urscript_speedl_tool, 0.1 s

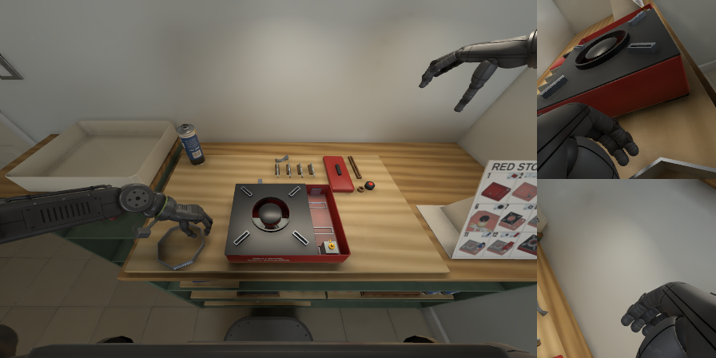R 359 159 391, -16 95 26, -50 -31 81, 71, tips 6 -12 102, 17 71 105, 3 73 105, -11 77 102, -23 76 91. L -207 513 241, 8 98 -20, -92 0 -38, 22, tips 13 -22 104, 20 -57 105, 5 -56 105, -8 -34 55, -18 -33 50. Base. Head 0 48. Camera 566, 0 74 67, 100 0 0

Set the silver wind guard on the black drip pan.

speedl(in_tool([0.000, 0.000, 0.000, 0.00, 0.00, 0.00]), a=5) # right
rq_move(31) # right
set_thumb([0.000, 0.000, 0.000]) # right
set_index([0.000, 0.000, 0.000]) # right
set_middle([0.000, 0.000, 0.000]) # right
set_ring([0.000, 0.000, 0.000]) # right
set_little([0.000, 0.000, 0.000]) # right
speedl(in_tool([-0.001, 0.000, 0.010, 0.00, 0.00, 0.00]), a=5) # left
rq_move(185) # left
set_thumb([0.000, 0.000, 0.000]) # left
set_index([0.000, 0.000, 0.000]) # left
set_middle([0.000, 0.000, 0.000]) # left
set_ring([0.000, 0.000, 0.000]) # left
set_little([0.000, 0.000, 0.000]) # left
set_base([0.000, 0.000, 0.00])
set_head([0.00, 0.00])
